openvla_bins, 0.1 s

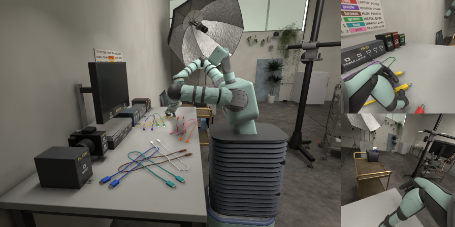R 104 -168 1604, -21 72 66, 88 -15 45, 61, tips 13 -11 103, 13 89 104, 5 36 63. L 8 23 1436, 32 65 69, 86 12 -50, 11, tips 15 -22 91, 15 -57 92, 5 -36 63. Base. Camera 423, -2 -96 -27

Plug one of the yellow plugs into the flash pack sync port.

128 128 128 128 128 128 192 128 128 128 128 128 128 128 128 128 129 130 129 128 128 128 38 128 128 128 128 128 128 128 128 128 128 128 128
